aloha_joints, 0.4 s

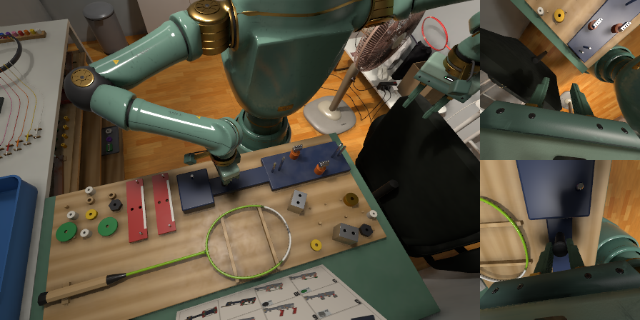R joints 99 69 -108 134 -132 93 120, 358 -282 93, 0 -2 -100, -99 -16 1, 26. L joints 142 51 -113 122 149 -104 38, 402 218 303, 0 1 -100, -87 -50 -1, 42. Torso joints 266. Base. Camera 658 -339 733, -46 16 -87, 28 96 3
[2.473, 0.889, -1.971, 2.136, 2.599, -1.820, 0.666, 0.38, 1.735, 1.210, -1.880, 2.344, -2.299, 1.624, 2.087, 0.24, 0.266, 0.000, 0.000, 0.000]

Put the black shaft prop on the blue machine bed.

[2.473, 0.890, -1.971, 2.137, 2.599, -1.820, 0.666, 0.38, 1.736, 1.208, -1.879, 2.346, -2.298, 1.626, 2.089, 0.38, 0.266, 0.000, 0.000, 0.000]
